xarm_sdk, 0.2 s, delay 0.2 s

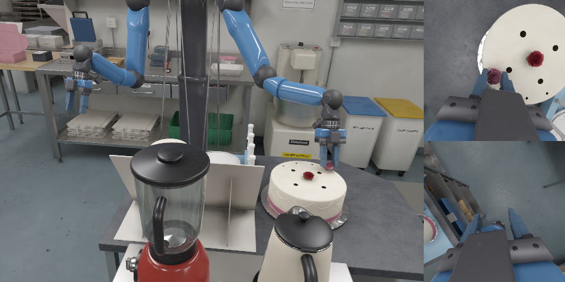R 476 -341 210, 36 -7 -93, -21 -98 -1, 61. L 526 665 134, 36 9 -93, 25 -97 1, 30. Base. Camera 1578 451 696, -88 -18 -44, -21 98 3
right.set_servo_cartesian([476.2, -341.1, 210.3, -179.7, -21.3, -12.5])
right.set_gripper_position(552)
left.set_servo_cartesian([525.6, 664.7, 133.8, 179.4, -22.0, 14.7])
left.set_gripper_position(275)
base.move(0.0, 0.0, 0.0)

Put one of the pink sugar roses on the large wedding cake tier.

right.set_servo_cartesian([476.3, -341.3, 210.1, -179.7, -21.2, -12.5])
left.set_servo_cartesian([525.8, 664.7, 127.7, 179.5, -22.0, 14.7])
left.set_gripper_position(420)
